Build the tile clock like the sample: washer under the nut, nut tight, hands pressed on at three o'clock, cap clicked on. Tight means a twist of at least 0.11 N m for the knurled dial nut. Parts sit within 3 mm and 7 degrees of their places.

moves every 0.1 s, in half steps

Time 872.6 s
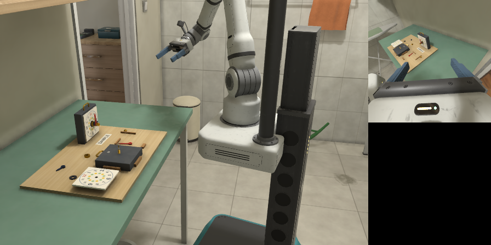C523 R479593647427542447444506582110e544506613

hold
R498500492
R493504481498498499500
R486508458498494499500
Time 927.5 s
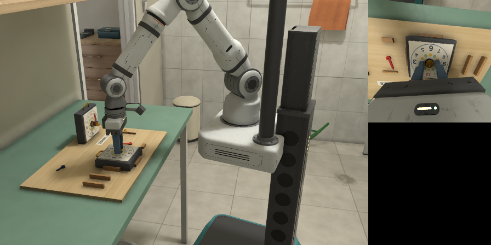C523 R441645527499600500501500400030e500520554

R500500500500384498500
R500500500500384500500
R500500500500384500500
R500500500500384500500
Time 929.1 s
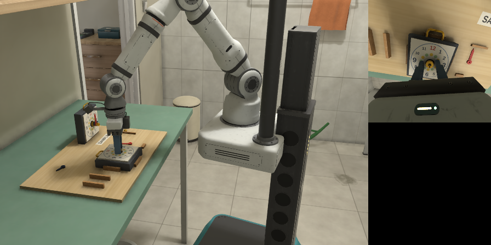C523 R441645527500600500498500600030e500521554

R502498500500452500500
hold
R500500500
hold
R500500500500500500471
hold
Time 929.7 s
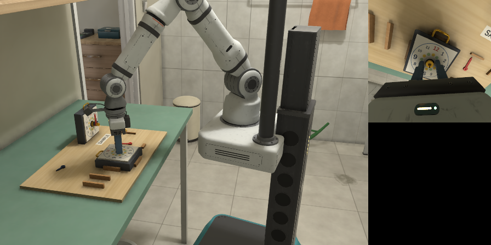C523 R441645527500600500476500597030e500521554

hold
hold
R498500500
hold
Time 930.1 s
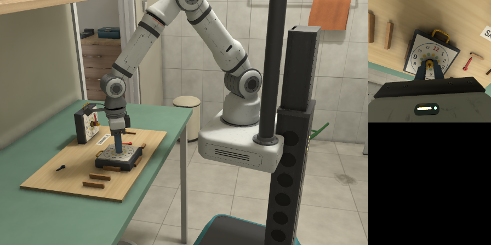C523 R441645527500600500476500597018e500521554

R498500500498506500500
R498500500498530500500
R500500500500560500500
R500500500500588500500
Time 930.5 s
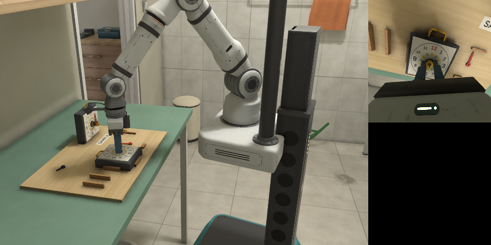C523 R441645527500600499497501600018e500521554

R500500500500606500500
R500500500502612500500
R500500500502614500500
R500500500500616500500
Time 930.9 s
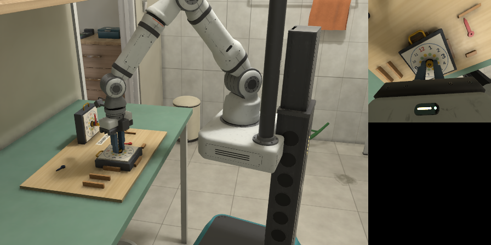C523 R441645527500600500568501573018e500521554

R500500500500616500500
R500500500500616500500
R500500500500614500500
R500498500500614500500
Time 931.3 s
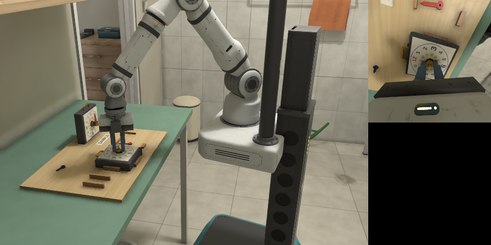C523 R441645527499600499600501500018e500521554

R500498500500616500500
R500498500500616500500
R500498500500616500500
R500498500500616500500
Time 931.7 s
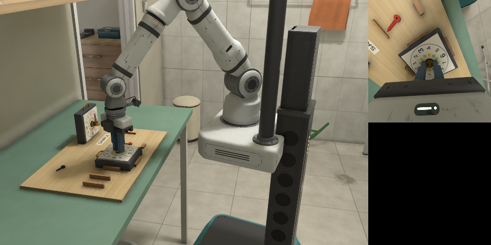C523 R441645527499600499568500426018e500520554

R500498500500616500500
R500498500500614498500
R500498500500614498500
R500498500500616500500
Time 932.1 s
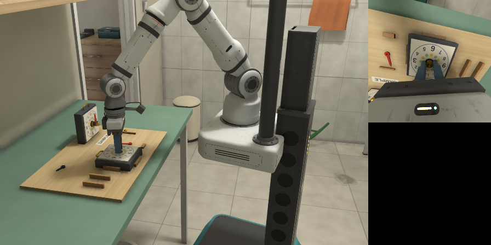C523 R441645527500600499492499400018e500521554

R500498500500616500500
R500498500500614500500
R500498500500614500500
R500498500502616500500
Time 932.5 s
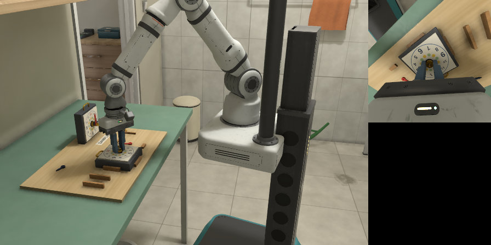C523 R441645527500600499422499438018e500521554

R500498500500616500500
R500498500500616500500
R500498500500616500500
R500498500500616500500
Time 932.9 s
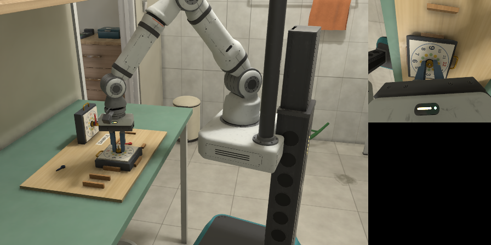C523 R441645527500600499401500516018e500521554

R500498500500612500500
R500498500500598500500
R500498500500580500500
R500498500500548500500
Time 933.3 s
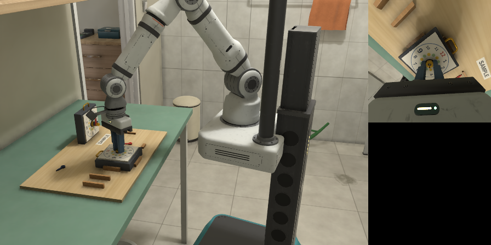C523 R441645527499600499435500576018e500521554

hold
hold
hold
hold
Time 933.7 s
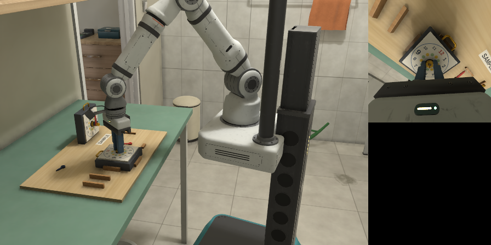C523 R441645527499600499441500581018e500521554

hold
R500496500
hold
hold
R500496500500500500511
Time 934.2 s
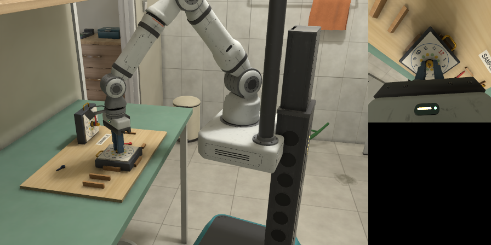C523 R441645527499600499441500581018e500521554

hold
hold
hold
R500500500
hold
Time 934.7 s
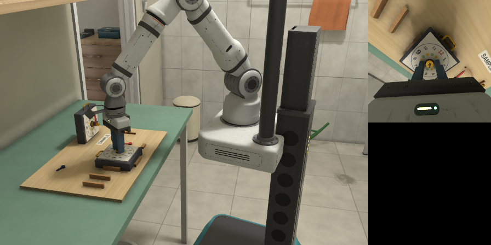C523 R441645527499600499441500581029e500520554

R500500500500484500500
R500500500500456500500
R500500500500426500500
R500500500500402500500
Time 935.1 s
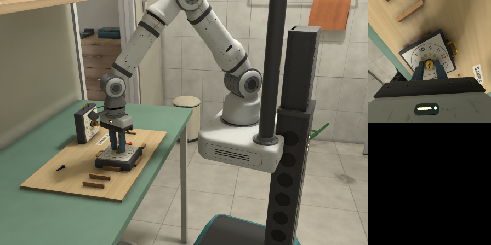C523 R441645527499600500416500554029e500520554

R500500500500390500500
R500500500500386500500
R500498500500386500500
R500498500500384500500
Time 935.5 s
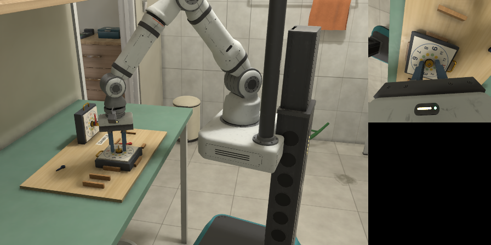C523 R441645527499600500403499476029e500521554

R500500500500384500500
R500500500500384500500
R502500500500386500500
R502498500500386500500
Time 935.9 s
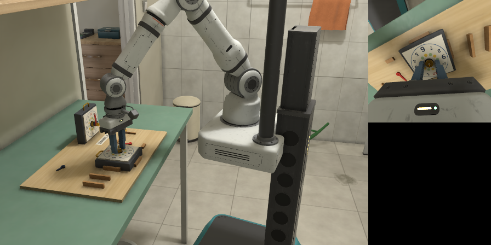C523 R441645527499600500452499412029e500520554

R500500500500384498500
R500500500500384498500
R500500500500386500500
R500498500500386500500
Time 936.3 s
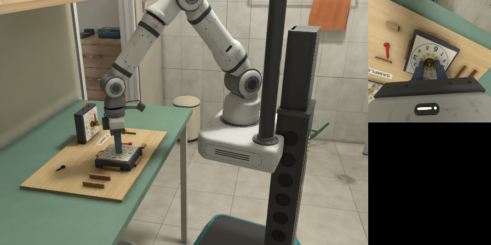C523 R441645527500600500532500405029e500521554

R500500500500384500500
R500500500500384500500
R500500502498384500500
R500498500498386500500
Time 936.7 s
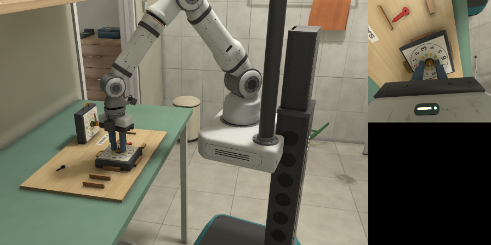C523 R441645527500600499591500459029e500520554

R500500500500386500500
R500500500500384500500
R500500500500384500500
R500500500500384500500
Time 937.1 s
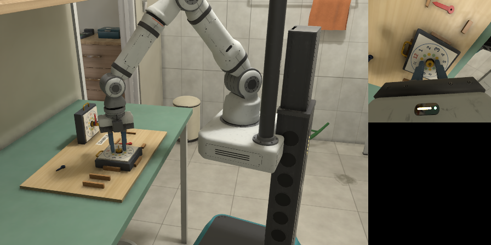C523 R441645527500600499592500539029e500521554

R500500500500384500500
R500498500498386500500
R500498500498386500500
R500500500500386502500
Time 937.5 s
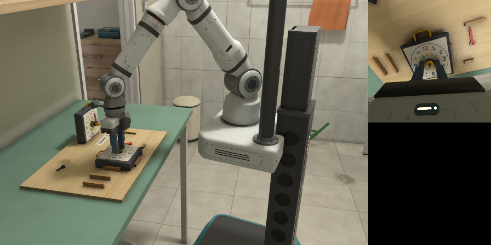C523 R441645527500600499534501594029e500521554

R500500500500394502500
R500500500500408500500
R500500500500436500500
R500500500500470500500
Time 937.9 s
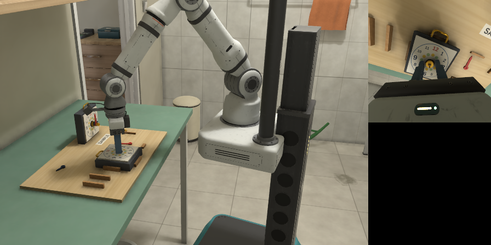C523 R441645527499600500478500597029e500521554

R502500500500492500500
hold
R500500500
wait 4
R500500500500500500471
hold
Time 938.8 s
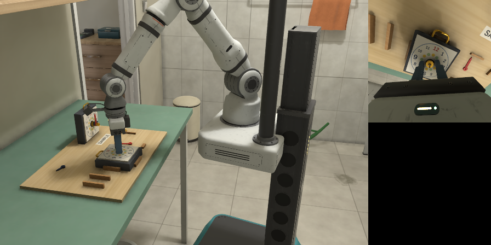C523 R441645527499600500477500597029e500521554

hold
hold
hold
hold
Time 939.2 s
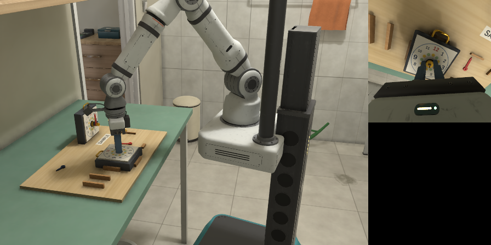C523 R441645527499600500477500597019e500521554

R500500500500516500500
R500500500500544500500
R500500500500574500500
R500500500500598500500
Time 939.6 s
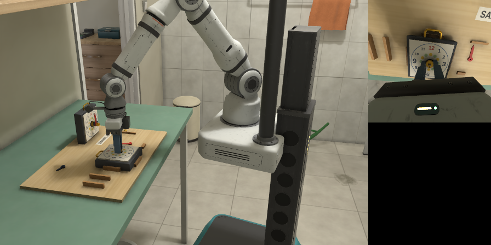C523 R441645527500600500514500599019e500521554

R500500500500610500500
R500500500500614500500
R500500500500616500500
R500500500500616500500
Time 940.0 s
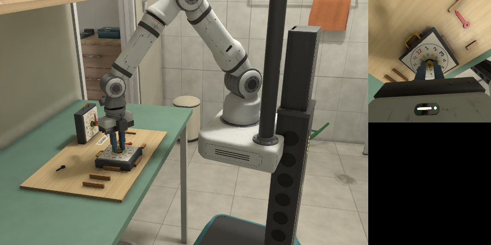C523 R441645527500600500582501557019e500521554

R500500498500616500500
R500500498500614500500
R500500498500614500500
R500500498500616500500
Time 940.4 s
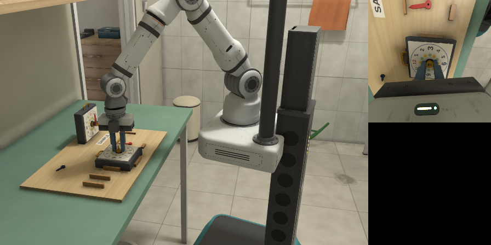C523 R441645527499600499598500479019e500521554

R500500498500616500500
R500500498500614500500
R498500499500614500500
R498500499500616500500
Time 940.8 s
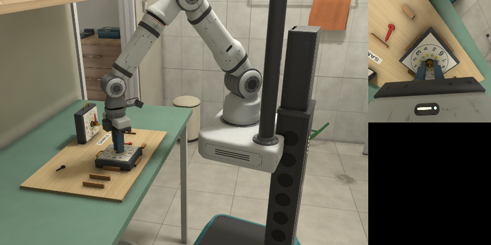C523 R441645527500600500560500420019e500521554

R498500499500616500500
R498498499500616500500
R498498499500616500500
R498498500500614500500
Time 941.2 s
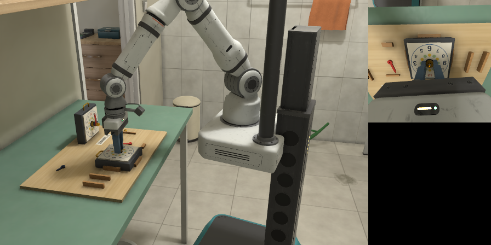C523 R441645527500600499471499404019e500521554

R498498500500614500500
R498498500500616500500
R498498500500616500500
R498498500502614500500
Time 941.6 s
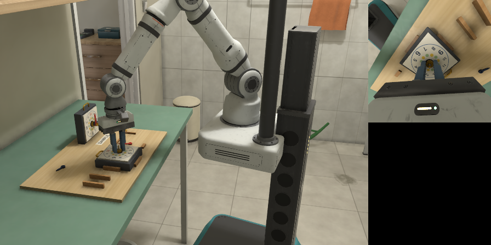C523 R441645526500600499415499447019e500521554

R498498500502614500500
R498498500502616500500
R498498500500616500500
R500498502500616500500
